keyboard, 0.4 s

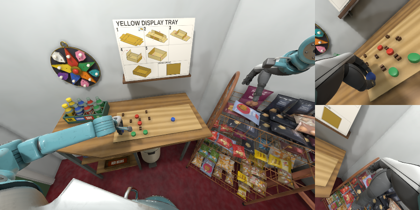R 382 256 354, 0 100 0, 26 0 96, 96, tips 15 -12 123, 21 106 124, 4 106 125. L -211 528 335, 0 100 0, 25 0 -97, 22, tips 15 -28 124, 21 -66 126, 4 -64 125. Base. Camera 594, 0 70 72, 100 0 0

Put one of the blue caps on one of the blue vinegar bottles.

L> a59 r42 w63 q3 x15
